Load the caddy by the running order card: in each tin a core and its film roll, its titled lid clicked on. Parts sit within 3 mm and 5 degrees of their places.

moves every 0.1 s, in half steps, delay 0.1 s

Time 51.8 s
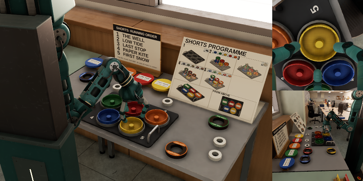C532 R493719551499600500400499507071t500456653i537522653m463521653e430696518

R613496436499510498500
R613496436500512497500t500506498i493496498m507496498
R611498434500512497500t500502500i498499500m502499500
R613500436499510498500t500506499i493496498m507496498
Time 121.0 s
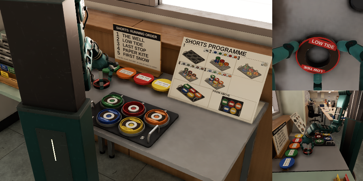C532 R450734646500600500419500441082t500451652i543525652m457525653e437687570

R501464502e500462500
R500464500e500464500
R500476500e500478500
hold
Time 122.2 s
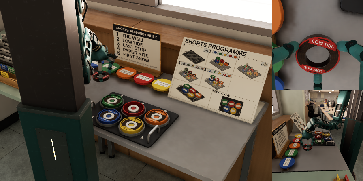C532 R450722646500600500419500442082t500451652i543525652m457525653e437679571

R526492462500524500500
R538492442500536500500
R547490424500546500500
R557490411500556500500
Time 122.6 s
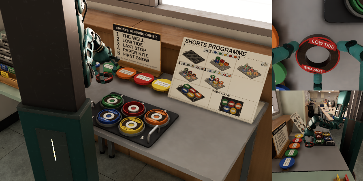C532 R456720636500600501408500461082t500451652i543525652m457525653e438680567

R562492405500560500500
R564494400497562500500
R564498400497564500500
R564502400499564498500
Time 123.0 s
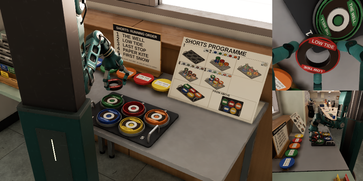C532 R470718615500600501400500505082t500451652i543525652m457525653e438681556

R564504400499562498500
R564508403497560500500
R559510410497558500500
R549510423499550498500
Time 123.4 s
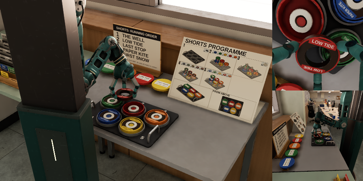C532 R483720594500600501413499549082t500451652i543525652m457525653e436681549

R540510438499540498500
R528506458497526500500
R518504475497516500500
R508502488
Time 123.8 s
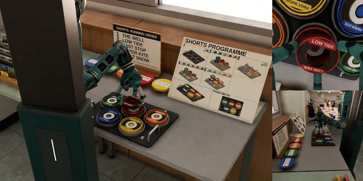C532 R491721582499600501429499570082t500451652i543525652m457525653e434681548

R503500498499502498500
hold
hold
R503506500500498500500
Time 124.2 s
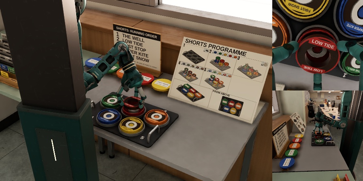C532 R491722581500600500430500572082t500451652i543525652m457525653e434681549

R503514500
R500518500
R500520500t500507499i490494499m510494499
R500516500t500502500i497498500m503498500
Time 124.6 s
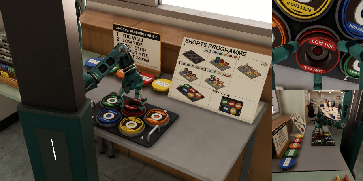C532 R492725581500600500430500571082t500451652i543525652m457525653e434681548

R500510500t500499500i501500500m499500500
Rt500499500i501501500m499501500
Rt500498500i501501500m498501500
R500500500t500498500i502501500m498501500
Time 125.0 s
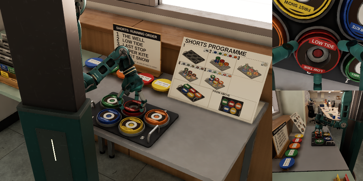C532 R492727581500600500430500571086t500450653i545526653m455526653e433681548

Rt500494500i504502500m496502500
Rt500495500
hold
R500498500
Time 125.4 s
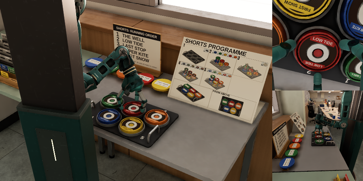C532 R492727581500600500430500571094t500445653i548528653m452528653e433681548

R500486500
R501472502
R502474503500498500500
R506482508500494500500t500497500i503501500m497501500
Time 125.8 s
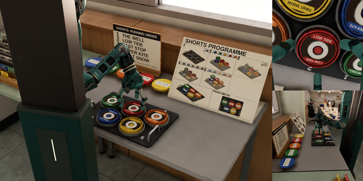C532 R492723581500600500430500571095t500444653i548528653m452528653e434681549

R516488523500486500500t500492500i507504500m493504500
R530490540500476500500t500492500i508504500m492504500
R544490562500464500500t500494500
R556488580500458500500
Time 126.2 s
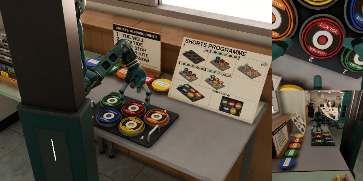C532 R497720588500600500420500561110t500437653i554531653m446531653e437681552

R568490594500466500500
R574494602502482499500
R574498602502512499500
R566504596502542499500
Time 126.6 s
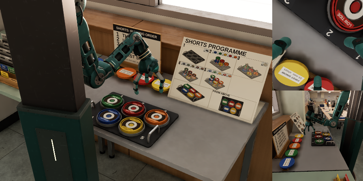C532 R511719608500600500410500544113t500435653i556532653m444532653e451679567

R555508579502558499500
R543510560500562500500
R535512547500562500500
R528514539502558499500
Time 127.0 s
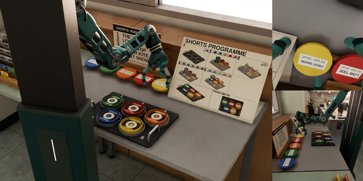C532 R523721625500600500437500577113t500435653i556532653m444532653e467669586

R522514531502550499500
R518514526500540500500
R512510516500528500500
R507504509500518500500
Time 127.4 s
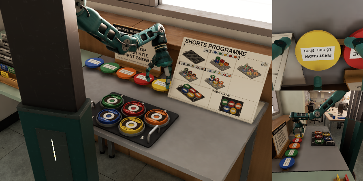C532 R528724631500600500467500594113t500435653i556532653m444532653e478657598

R502502503
hold
hold
hold
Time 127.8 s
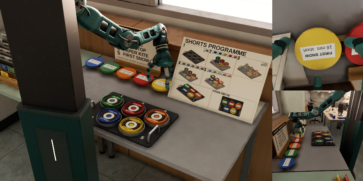C532 R528724632500600500472500596113t500435653i556532653m444532653e480653600

R500516503
R500530503500502500500t500505500i498499500m502499500
R498526501t500507500i493496500m507496500
R497520500i489494501m510494500
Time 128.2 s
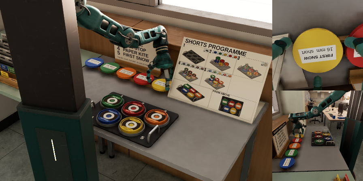C532 R528727632499600500472500596111t500438653i556532652m445532653e481651602

R500520500t500508500i494496501
Ri493496501m504498500
Rt500495500m499501500
hold
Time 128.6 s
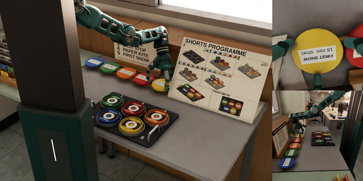C532 R528728632498600501472498596102t500443653i555532651m451528653e483649602

hold
R502502503500500500500
hold
Ri493496501
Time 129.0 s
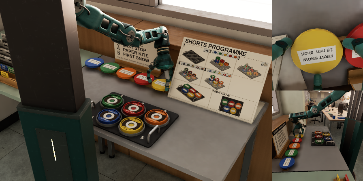C532 R528727632496600502472497596103t500437653i551529652m450529653e483649602

Rt500505500i497498501m502499500
Rt500507500i495497501m505497500
hold
Rt500505500
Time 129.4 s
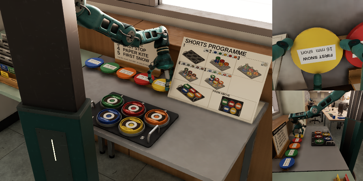C532 R528728632497600501472498596098t500440653i548528653m452528653e483649602

Rt500505500i495497500m504498500
hold
R500500500
hold
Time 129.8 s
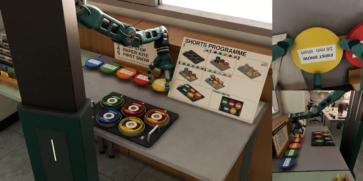C532 R528728633497600501472498596097t500441653i548527653m452528653e483649602

Rt500505500m505498500
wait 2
Rt500502500i499499500m501499500
Rt500499500i501500500m499500500
Rt500498500i501501500m498501500
Rt500498500i502501500m498501500
Rt500497500i503502500m497502500
Rt500495500i506503500m495503500
Rt500494500i512507500m493504500
Rt500497500i513507500
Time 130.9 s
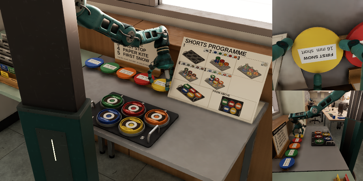C532 R528727632497600501472498596100t500438653i547527652m450529653e483649602

Ri511507500
Ri507504499
hold
hold
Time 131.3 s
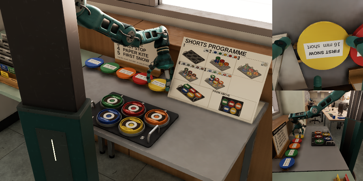C532 R528728633497600501472498596115t500435653i560534653m445532653e483649602

R499496498499500496500i500500499
R498488497498500494500i499499500
R498478497i496498501
R499470498i496498501
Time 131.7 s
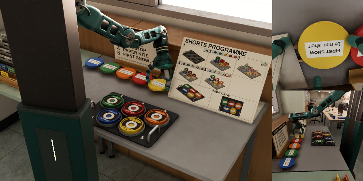C532 R528727632500600500472499596116t500435653i561535652m445532653e481652601

R499478498i496498501
hold
hold
R493504501500488500500t500498500i501501500m498501500
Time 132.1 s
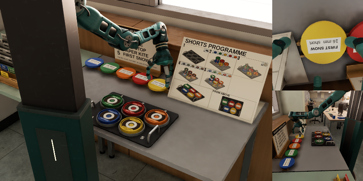C532 R528722632500600500472500596113t500435653i557533653m445532653e480653600

R486506501499478498500
R483506501499474498500m498501500
R483506501500474500500
R486506501500478500500
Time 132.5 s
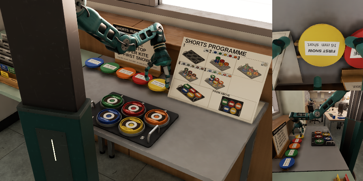C532 R526723632500600500460500591116t500434653i558533653m443533653e476657598

R490510500500484500500
R496520501500492500500
R498528501t500504500i498499500m502499500
R500524500t500510500i493496500m506496500
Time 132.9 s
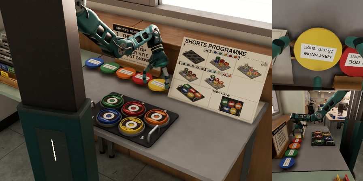C532 R523726632500600500449500586117t500433653i558533653m443533653e473660596

R500516500t500513500i490494500m510494500
R500508500t500509500i490494500m510494500
Rt500500501i494496500m506497500
Rt500514500i476486498m522487498
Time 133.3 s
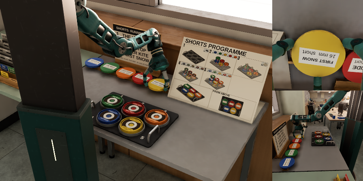C532 R523729632500600500449500586103t500442653i552530652m448530653e474660597

Rt500528496i461477491m538478491
R500502500t500533494i457475488m543475488
Rt500533494m541476488
R500500500i457475488
R500486500
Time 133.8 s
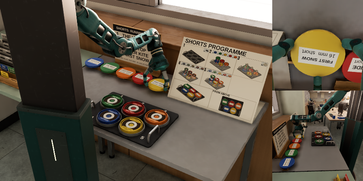C532 R523730632501600500449500586099t500442653i551529653m451529653e474660597

R499472498
R499464496
R497464492500498500500
R491476476
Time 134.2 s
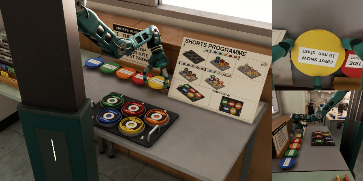C532 R523725632500600500449500586099t500442653i551529653m451529653e473661596

R483492460i458474487
R474500439500498500500i458474487m540476488
R468500421i458474487m540476488
R461500403500498500500i458474488m540476489
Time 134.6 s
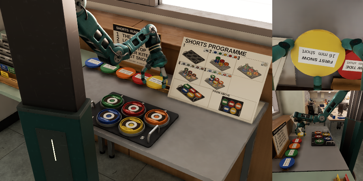C532 R520722624501600500448500585099t500442653i551529652m451529653e468668588

R456500397498496501500i458474488m540476489
R456500394498496501500i458473488m540476489
R456500394500496500500i458473488m540476489
R455502392i458473488m540476489
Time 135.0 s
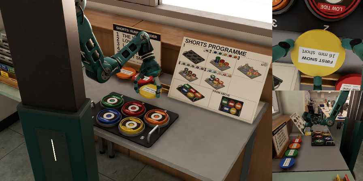C532 R511721602500600500446500584099t500442653i551529653m451528653e456678571

R455502392498498501500i458473488m540475489
R456500394498496501500i458473488m540475489
R456500394i458473488m540475489
R457500398499498498500i458473488m540475489
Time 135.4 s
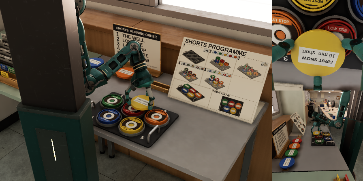C532 R501722578500600501443499582099t500442653i551529653m451528653e440681554

R460500404497496500500i459473488m540475489
R466500419i459472488m540475489
R473500437i459472488m540475489
R481502457i459472488m540475489
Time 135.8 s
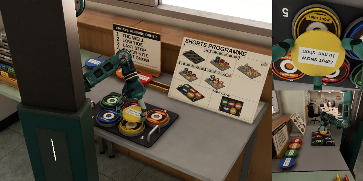C532 R492722558500600500441500581099t500442653i551529652m451528653e424680546

R490502472499498498500i459472488m540475489
R497500487i459472488m540475489
Ri459472488m540475489
Ri459472488m540475489
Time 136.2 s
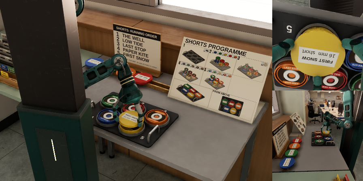C532 R490722551500600500441500581099t500442653i551529653m451528653e417679546

Ri459471488m540475489
R500502500i459471488m540475489
R500512500i459471488m540475489
R500524500501500502500i459471487m540475488
R500528500i459471487m540475488
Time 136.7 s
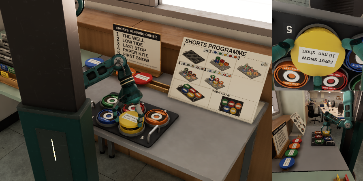C532 R490723551501600500441500581099t500442653i551529653m451528653e417679546

R500526500i460471488m540475489
R500524500i460471488m539474489
R500522500i460471488m539474489
R500520500i460470488m539475489
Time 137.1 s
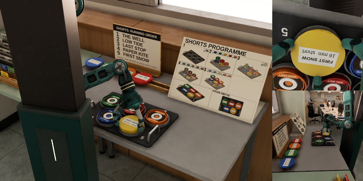C532 R490729551500600500441500581099t500443653i551529652m451528653e417678546

R500524500i459470488m539475489
R500526500t500531495i457475488m541476488
R500522500t500523498i466481494m532481494
R498512501t500508500i488493500m511493500
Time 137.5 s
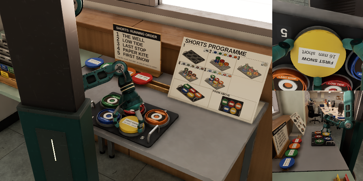C532 R490729551501600500441500581099t500443652i551529652m451528652e417678546

R498502501t500499500i500500501m500500501
R500500500t500499500i501501500m499501500
Rt500499500i501501500m499501500
Rt500498500i501501500m498501500
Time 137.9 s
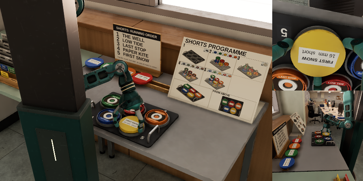C532 R490729551500600500441500581104t500440652i553531653m449530653e417679546

Rt500494500i504502500m495503500
Rt500494500i505503500m495503500
Rt500496500i503502500
Rt500499500i501500500
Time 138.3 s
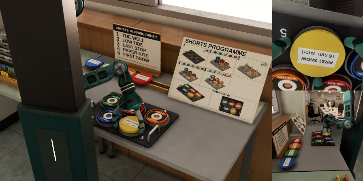C532 R490729551500600500441500581114t500434652i557533653m444532653e416678546

R500494500
R500482500
R501470502
R501464504
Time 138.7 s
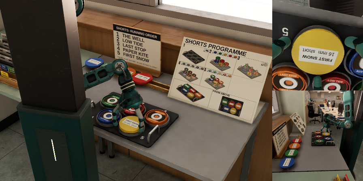C532 R490727551500600500441500581115t500434653i557533653m444533653e417678546

R502468516498498501500t500499500i501501500m499501500
R505480535498492501500
R508490558500488500500
R512494580500484500500
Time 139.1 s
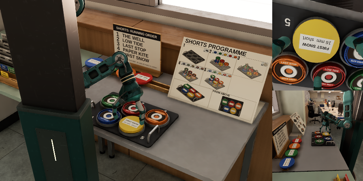C532 R490721556500600500438500578116t500434653i558533653m443533653e420679545

R516492600501480502500
R518492619501476502500
R518492629501474502500
R519494630503474500500
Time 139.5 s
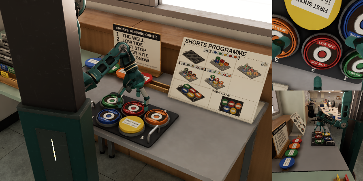C532 R494719579500600499426501567117t500434653i558533653m443533653e432681548

R519496630503474500500
R519500630501472502500
R519502630501472502500
R519504630503474500500
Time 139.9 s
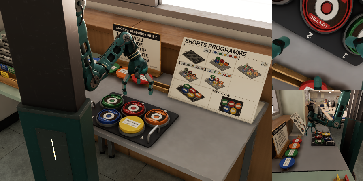C532 R498719607500600499414500551117t500434653i558533653m443533653e445680563

R520508627503474500500
R519512623503474500500
R517514612503478500500
R515516593502482499500
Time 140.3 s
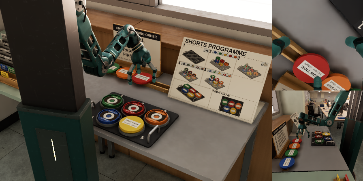C532 R502721634499600499406500534117t500434653i558533653m443533653e454675581

R510518571502484499500
R508514545503490500500
R504508525503496500500
R503504510502498499500
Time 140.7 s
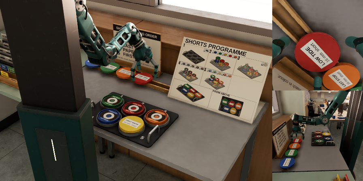C532 R504724648499600499403499525117t500434653i558533653m443533653e458669593

hold
hold
R497516502
R494530505503500500500t500504500i498499500m502499500
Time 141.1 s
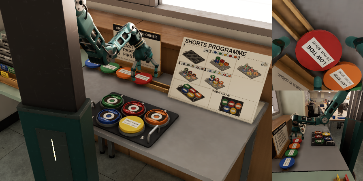C532 R504724649500600500403500524117t500434653i558533653m443533653e458668594

R495526504t500509500i493496500m507496500
R498516501t500512500i490494500m510494500
R501508502i490494500m510494500
Rt500494500i499500500m499500500
